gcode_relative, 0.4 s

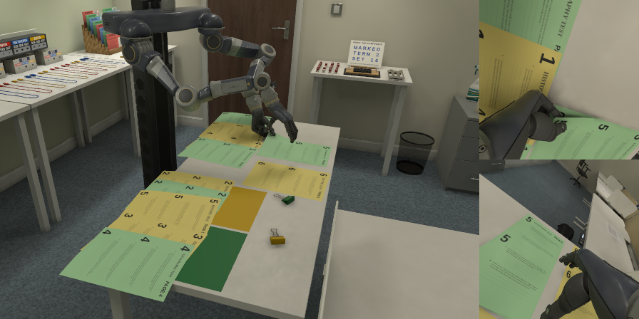R 620 80 867, -13 -5 -99, 91 38 -14, 96, tips 15 -12 123, 21 105 124, 4 107 125, -12 107 122, -28 104 102. L 488 213 784, 92 -8 -39, 39 -4 92, 0, tips 15 -39 125, 16 -52 126, 7 -45 64, -10 -43 57, -22 -41 52. Base. Camera 1467 -1135 1490, -59 67 -45, 74 67 3

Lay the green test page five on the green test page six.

T2 G91 G1 X0.0 Y0.0 Z0.0 A0.0 B0.0 C0.0 S10.7
T2 M100 (thumb) -0.1 11.5 1.8
T2 M100 (index) -1.9 -12.4 0.7
T2 M100 (middle) -0.9 0.6 6.4
T2 M100 (ring) 0.1 1.3 3.4
T2 M100 (little) -0.6 0.8 4.6
